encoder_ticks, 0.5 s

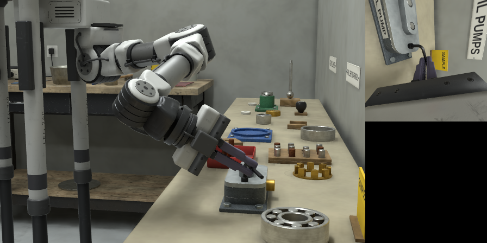R joints 30 100 109 75 -52 -104 -29, 683 -502 947, 83 24 -51, 48 15 86, 5. Torso joints 619. Base. Camera 738 -1409 1167, -18 97 -16, 98 19 0
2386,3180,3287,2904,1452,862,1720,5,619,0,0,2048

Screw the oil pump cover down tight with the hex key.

2317,3206,3282,3042,1487,938,1747,0,619,0,0,2048
